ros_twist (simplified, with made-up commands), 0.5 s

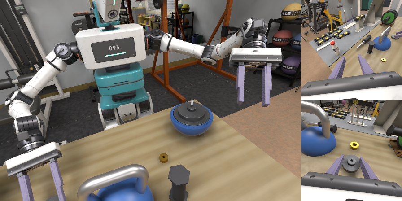R 651 -288 39, 79 20 -57, 24 -97 -1, 63. L 655 336 237, 67 -47 -57, -57 -82 0, 51. Base. Camera 934 -21 506, -81 18 -55, 27 96 -9

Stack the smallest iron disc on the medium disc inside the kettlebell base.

right_twist: {linear: {x: 0.002, y: -0.001, z: -0.004}, angular: {x: 0.00, y: 0.00, z: 0.00}}
right_gripper: {position: 0.000}
left_twist: {linear: {x: 0.000, y: 0.000, z: 0.000}, angular: {x: 0.00, y: 0.00, z: 0.00}}
left_gripper: {position: 0.051}
cmd_vel: {linear: {x: 0.000, y: 0.000}, angular: {z: 0.000}}
